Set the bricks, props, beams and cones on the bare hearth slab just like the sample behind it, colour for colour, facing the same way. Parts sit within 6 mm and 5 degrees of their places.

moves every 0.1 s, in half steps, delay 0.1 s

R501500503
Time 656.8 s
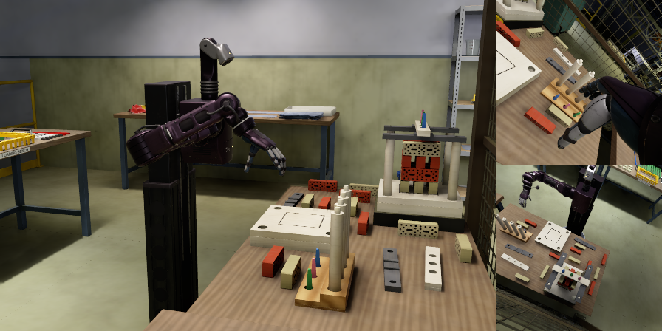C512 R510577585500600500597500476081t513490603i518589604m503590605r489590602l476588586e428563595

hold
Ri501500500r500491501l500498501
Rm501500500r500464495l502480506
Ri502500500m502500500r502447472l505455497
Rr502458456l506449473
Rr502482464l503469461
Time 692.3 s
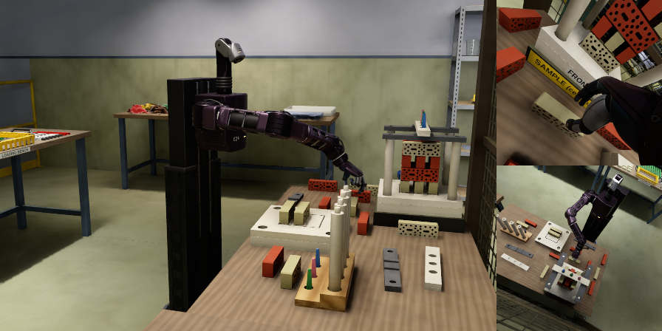C512 R600626716500600500596500471034t513516604i520563605m506563605r491534555l482532550e526559683

hold
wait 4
R498498499
hold
hold
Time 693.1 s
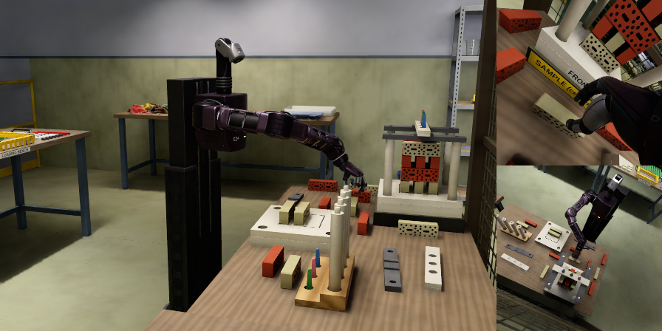C512 R600626716500600500596500471034t513516604i520563605m506563605r491534555l482532550e526560683

hold
R497514501t500495500i500505500m500505500
R497532501
R497546501
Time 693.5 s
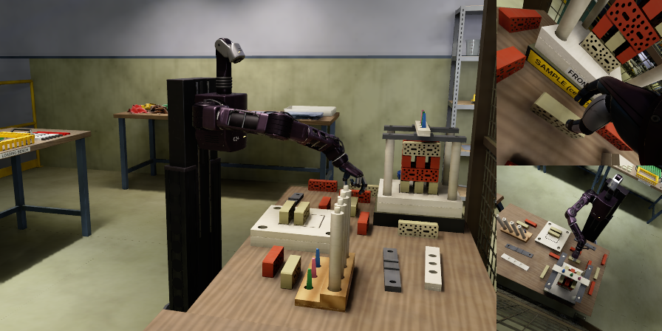C512 R600627716500600500596500470039t513514604i520565605m506565605r491534555l482532550e526560683

R499546502500498500500
R499538502
R499528502
R499514502
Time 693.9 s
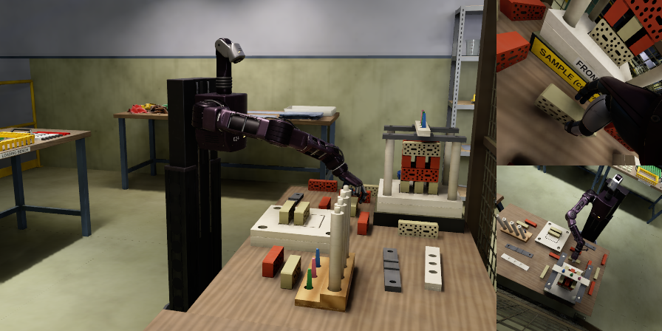C512 R600636716500600500596500471044t512511604i520567605m506568605r491534555l482532550e526566685

hold
hold
hold
Rt500512500i500488500m500488500
hold
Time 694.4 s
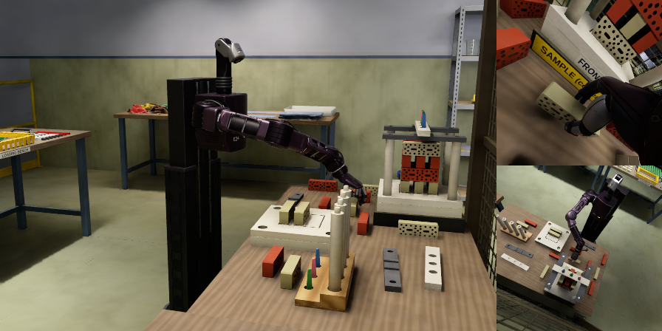C512 R600637716500600500596500471043t512512604i520567605m506567605r491534555l482532550e526568685

Rt500511500i500488500m500488500
Rt500501499i500500499m500500499
Rt501511497i499496498m499496497r500500499l500501499
Rt502521493i499491497m499492496r500500498l501500498
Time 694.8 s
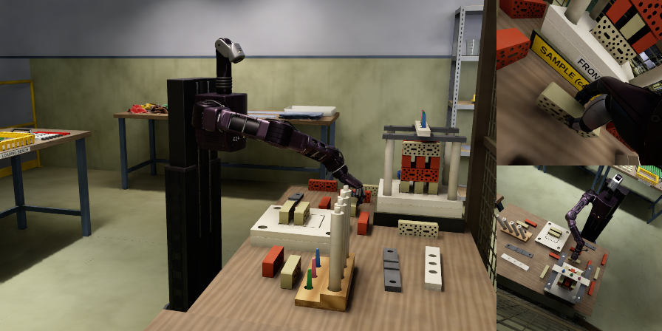C512 R600637716500600500596500471028t512519604i520559605m506559605r491534555l482532550e526568685

Rt503524492i499488497m499489496l501500498
Rt503524492i499486497m500487496r500500498l501500498
R499486502i498486496r500500498l501500498e501484498
R500464500r500500498
R491440490t502525491r500500498l500500498
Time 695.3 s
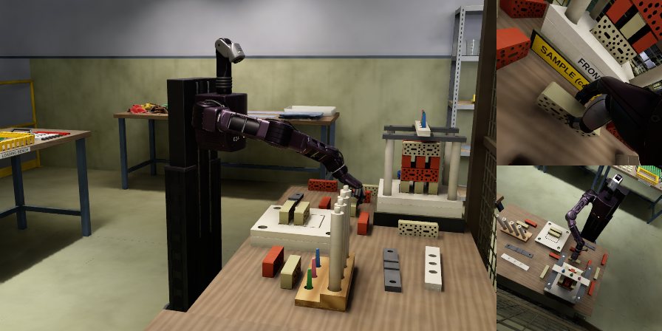C512 R600637716500600500596500471025t513521604i520558605m506558605r491534552l483533547e526567685

R478426469
R464426446r500500498l500500498
R451434425
R441448413m499488495r500501498l500501498
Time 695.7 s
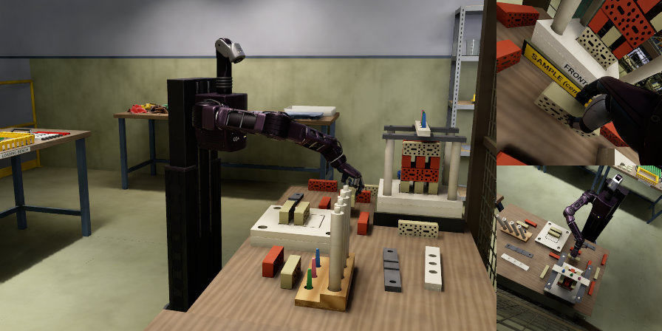C512 R596625710500600500596500471025t512521604i519558605m506558605r492534550l482533545e522558677

R434462403e426458424
R433474401
R431484400t503525491r500501499l500501499
R430490402
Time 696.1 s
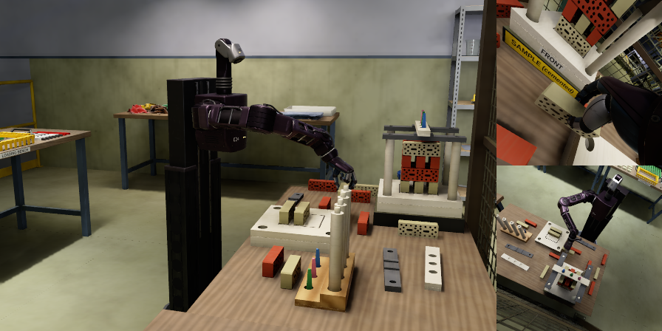C512 R585617692500600500596500471025t512521604i519558605m506558605r492535548l482534543e508551662

R431494400e411490448
R433496401e410490456
R433496401e410490462
R432498402
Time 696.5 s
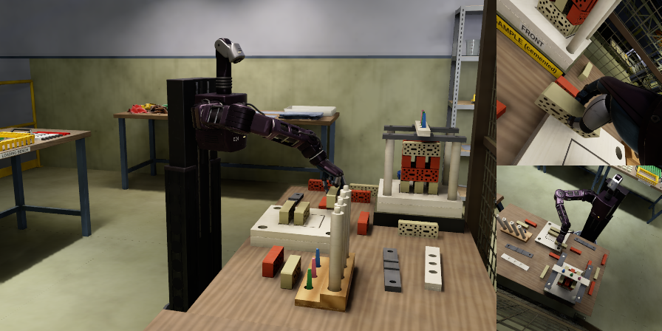C512 R572616672500600500596500471025t512521604i519558605m506558605r492536548l482535543e491549652

R435496406
R442498420
R456498438
R473498461
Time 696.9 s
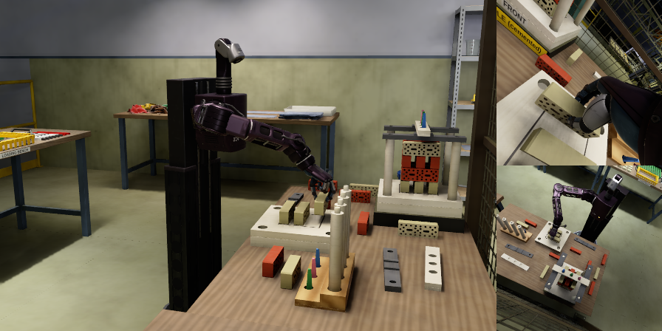C512 R559616654500600501596500471025t512521604i519558605m506558605r492536548l482535543e474550646

hold
R497496497
hold
hold
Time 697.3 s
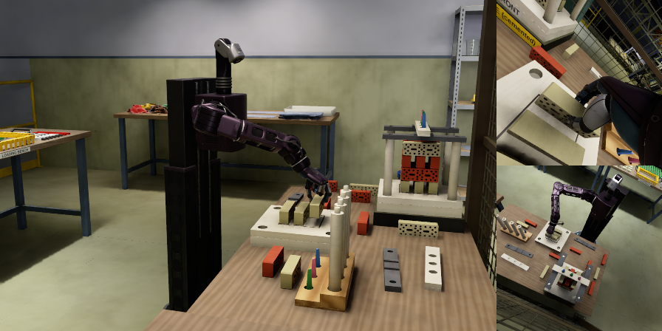C512 R556616648500600500596500471025t512521604i519558605m506558605r492536548l482535543e470550645

hold
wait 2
R500498506
hold
hold
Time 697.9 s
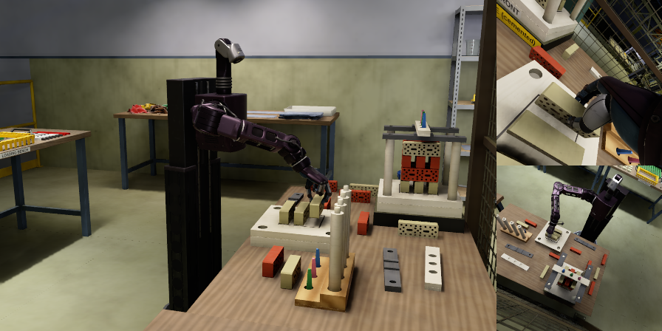C512 R556616648500600500596500471025t512521604i519558605m506558605r492536548l482535543e470550645

hold
R500510504
R500522506e506504500
R500528506
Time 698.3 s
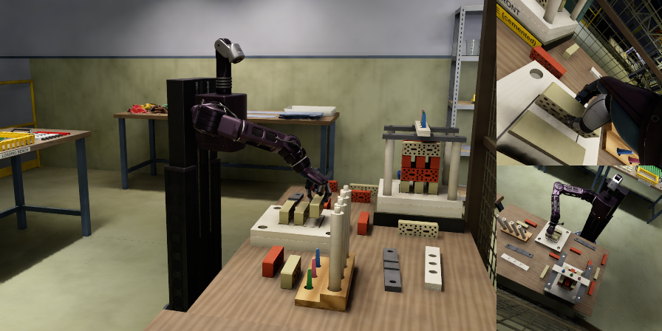C512 R556617649500600500596500471025t512521604i519558605m506558605r492536548l482535543e470550645

R500526504
R500522504
R500516504
R498508504
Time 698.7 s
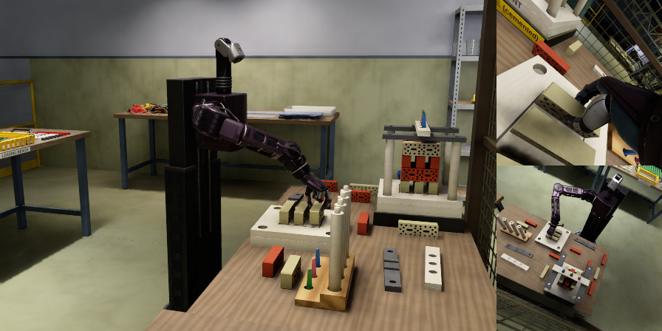C512 R556622649500600501596500471025t512521604i519558605m506558605r492536548l482535543e472552646

hold
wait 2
R499500502t501513497i500494499m499494498
Rt500499500i500499500m500499500
Rt500498500i500502500m500502500
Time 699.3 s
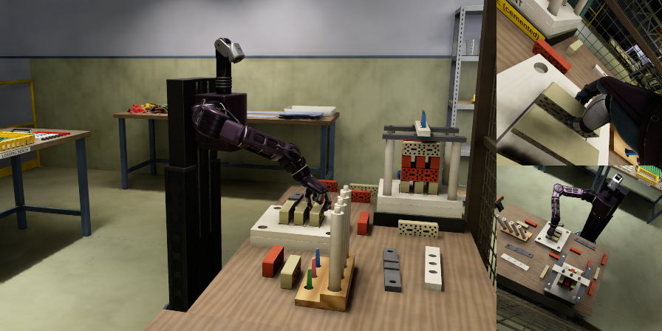C512 R556623649500600500596500471025t512520604i520558605m505558605r492536548l482535543e472553646

Rt500496500i499504500m500504500
hold
Ri500502500m500502500
R501488503r500500501l500500502
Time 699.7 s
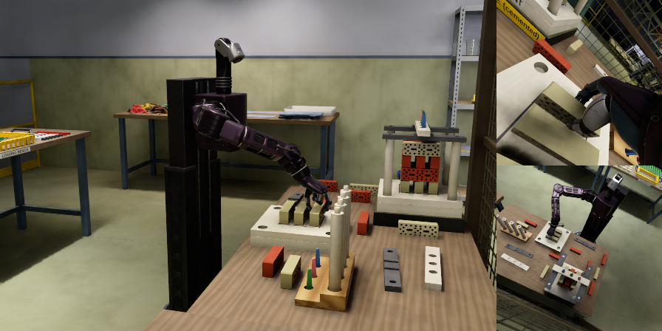C512 R556624649500600500596500471033t512517604i519562605m505562605r492536548l482535543e472553646

R501472503r500498505l500499502
R503450508500498500500l501498505
R506436518497494501500r500499503l500499503
R518444540496484500500i501500500r500500502l500500502
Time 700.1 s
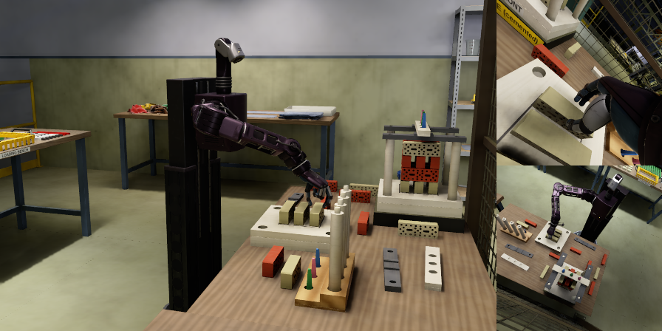C512 R556618650500600500596500472034t512516604i519562605m505562605r492534552l482533546e471551646

R532470568493472501500r500500502l500500501e539476510
R543496589490464502500l500500501
R547508595488460502500r500500502l500500501
R548514598488460502500l501500501
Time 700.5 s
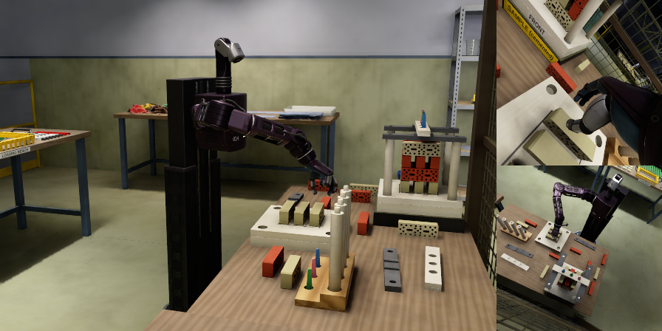C512 R563612662499600495600500490034t512516604i520562605m505562605r492534554l482533548e477546647

R546514597489460500500l501500501
R544514596490460498500l500500501e570498529
R544514596490460498500l500500501
R547512595488460497500
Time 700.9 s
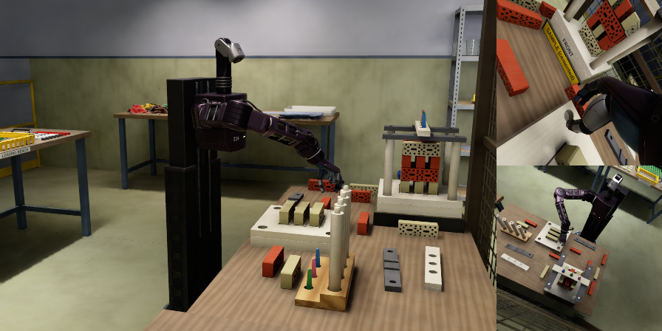C512 R572615681502599488598500518034t512516604i520562605m505562605r492534555l482533549e491547652

R547512595489460495500
R546512597490458494500
R542514596492460494500
R543514594492460494500e563502552
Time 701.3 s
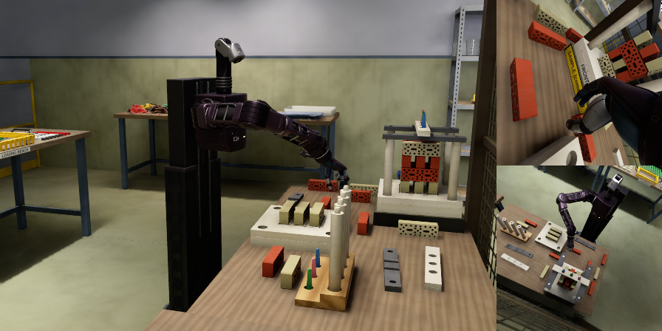C512 R581618699509598482590500544034t512516604i520562605m505562605r492534555l482533550e505548660

R545514595490460494500
R545514595490460494500
R545514595492460492500e553522559
R543512594493460491500e549528559
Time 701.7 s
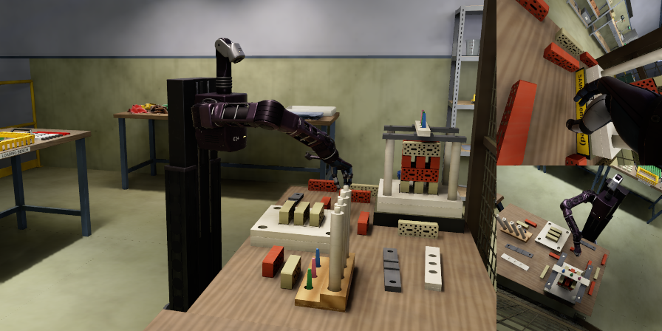C512 R590621717518596479575501566034t512516604i520562605m505562605r492534555l482533550e517549671

R544512596493460491500e547528565
R543514594493460491500e544530566
R543514594493460491500
R544512592494460489500e532562568
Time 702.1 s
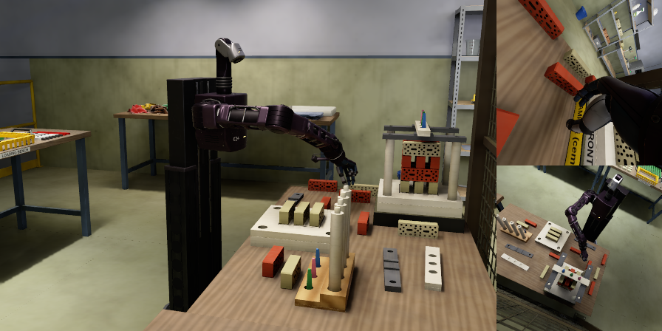C512 R599624735528594481555500584034t512516604i520562605m505562605r492534555l482533550e526554684

R542512591494460489500e524582568
R537512578496466490500e514584564
R528510562497472492500e510566560
R518506540499482493500
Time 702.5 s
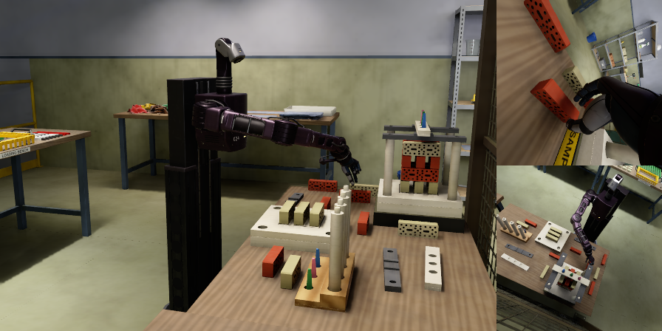C512 R607626751538591486533500594034t512516604i520562605m505562605r492534555l482533550e531568697

hold
R502500505
hold
hold
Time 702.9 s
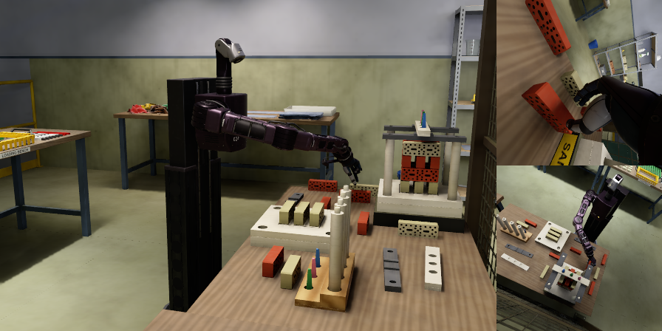C512 R609627755541591488527500596034t512516604i520562605m505562605r492534555l482533550e532572702

hold
hold
hold
R498498499
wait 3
R500516500t500495500i500505500m500505500e497520507
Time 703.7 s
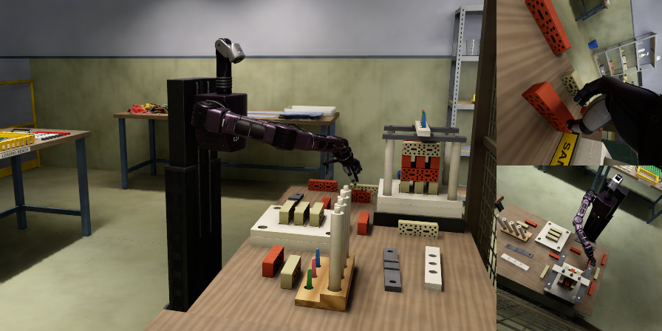C512 R609627755541590488528500596034t512516604i520562605m505562605r492534555l482533550e532572702

R500532500e495536513
R502544501
R502546501
R501540503
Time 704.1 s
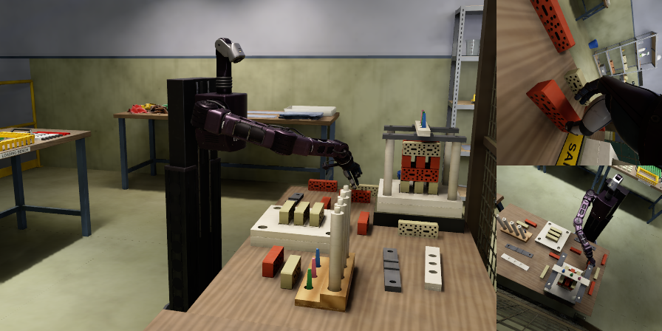C512 R609632754541591488528500596043t512512604i520567605m506567605r492534555l482533550e531577704

R499530502
R499514502
hold
hold
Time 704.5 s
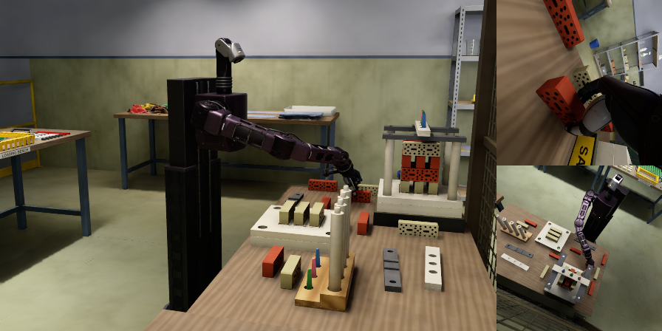C512 R610638754541591488528500596043t512511604i520567605m506567605r492534555l482533550e530581707

Rt501506500i500494500m500494500
Rt501512500i500488500m500488500
Rt500512500i500488500m500488500
Rt500510500i500494500m500495500
R498500499t500503499i499497499m500498499
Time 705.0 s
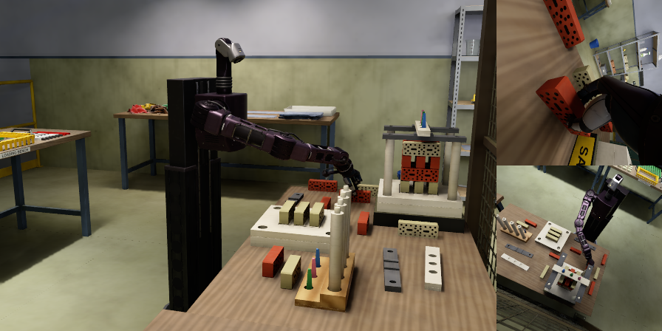C512 R610638755541590488528500596027t513519605i521558606m506559606r492534555l482533550e530581707

Rt501514496i498493498m499494497r500500498l500500499
Rt502523492i498487496m499488495l501500498
Rt503525492i498486496m499488495r500500497
R499496502t503525491i498484495m500486494l501500498
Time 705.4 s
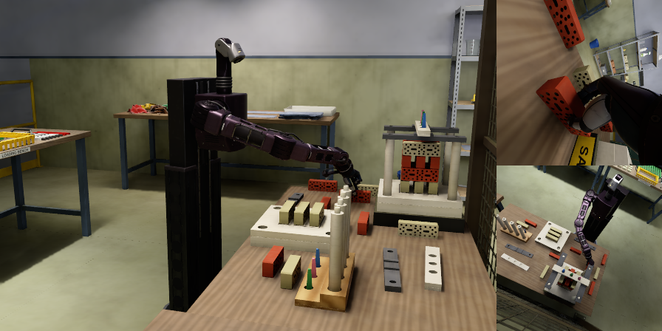C512 R610638754541590488528500596025t513521604i520558606m505558605r492534554l482533548e530582707

R499476502m500486495r500500498l500500498
R497454497r500500498l500500498
R485438479t502526491r500500498l500500498e496474448
R471434455e484478424
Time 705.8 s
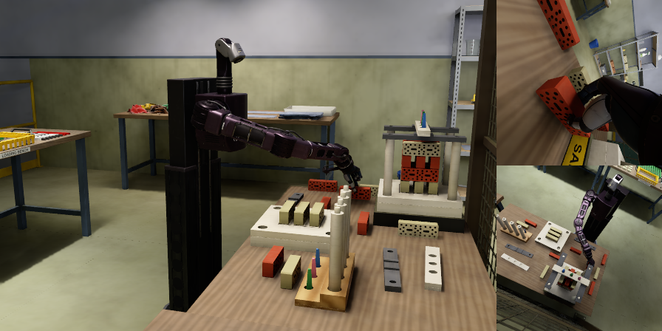C512 R609633754541590488528500596024t513520604i520557605m506557605r492533551l482533546e531579705

R456440430r500500498l500501498e470480401
R447450415e460478394
R441458408e451478395
R442460406r500501499l500501499e445480403
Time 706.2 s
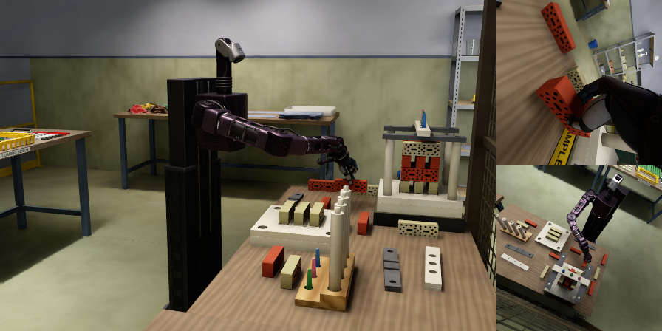C512 R601622740541590488528500596024t513520604i520557605m506557605r492533549l482534544e526575688

R440460406e438480409
R440460406e433478416
R440460406e430480423
R440462406i499485496r499501499e427482431
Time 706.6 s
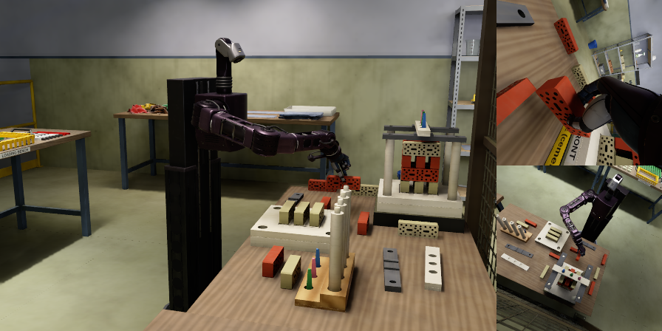C512 R590615722541590488528500596024t513520604i520557605m506557605r492534548l482535543e514571670

R440466406e423480435
R440468404
R440472404
R439476403
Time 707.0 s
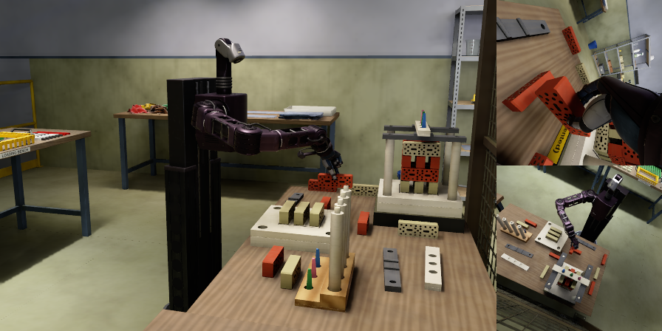C512 R579609703542590488528500596024t513520604i521557606m506557605r491535547l482535543e499568657

R439482403
R438486400
R438492400e422490474
R438494400
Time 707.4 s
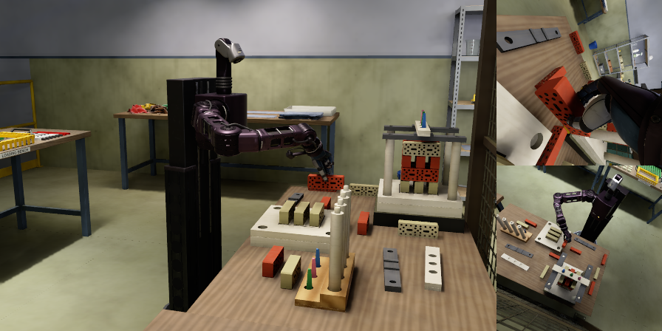C512 R567605683541590488528500596024t513520604i521557606m506557605r491535547l482535543e483567649

R439498403
R437498402
R439498403
R439498401
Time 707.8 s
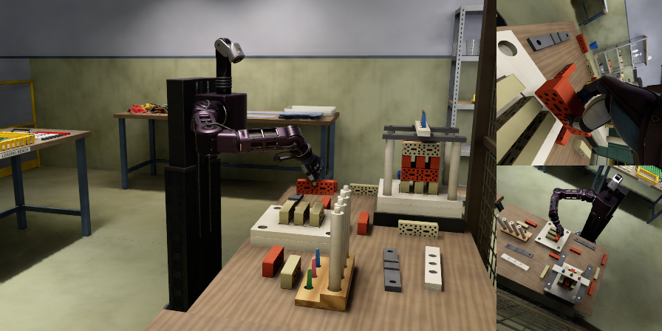C512 R555605664541590489528500596024t513520604i521557606m506557605r491535547l482535543e469566646

R442498406e454486496
R444498412e462484497
R455496431e475488498
R469496450
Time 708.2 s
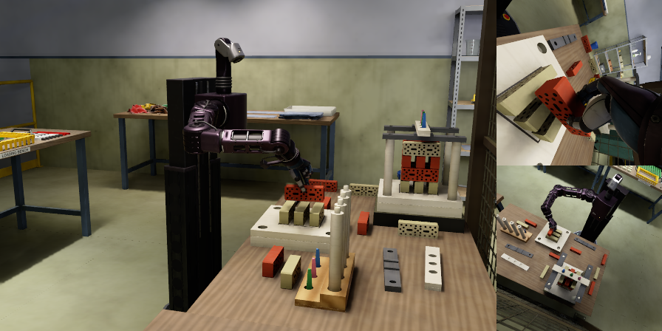C512 R544605645541590489528500596024t513520604i521557606m506557605r491535547l482535543e459564645

R482498475
hold
R499498502
hold
hold
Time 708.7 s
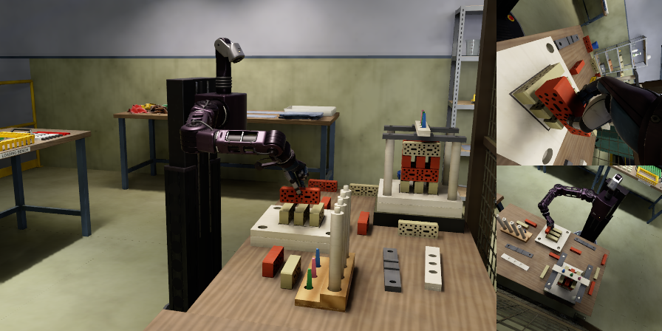C512 R541605640541590488528500596024t513520604i521557606m506557605r491535547l482535543e457564645

hold
hold
hold
R500496504
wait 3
R498510506
R495522507
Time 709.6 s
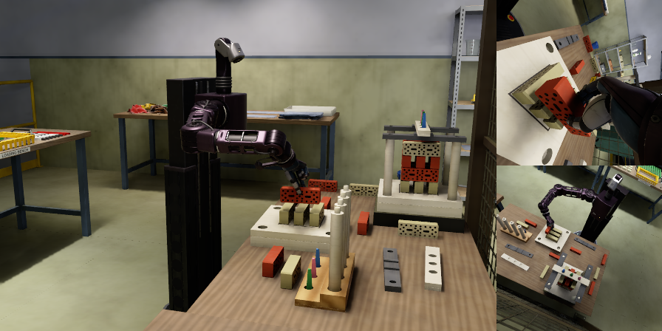C512 R541605640541590488528500596024t513520604i521557606m506557605r491535547l482535543e457564645

R496528505
R498522504
R498518504
R498516504
